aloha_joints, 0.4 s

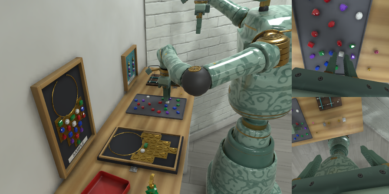R joints 126 31 -79 117 -101 126 -134, 334 -100 300, 0 0 -100, 0 -100 0, 110. L joints 86 42 -86 110 116 -110 94, 448 173 38, -1 0 -100, -16 -99 0, 20. Torso joints 322. Base. Camera 301 1080 558, 23 -84 -49, -97 -25 -4
[1.498, 0.732, -1.494, 1.922, 2.032, -1.913, 1.642, 0.18, 2.194, 0.549, -1.376, 2.035, -1.758, 2.197, -2.332, 1.00, 0.322, 0.000, 0.000, 0.000]

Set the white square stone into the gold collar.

[1.489, 0.723, -1.499, 1.920, 2.016, -1.904, 1.653, 0.18, 2.193, 0.549, -1.376, 2.035, -1.758, 2.196, -2.332, 1.00, 0.322, 0.000, 0.000, 0.000]
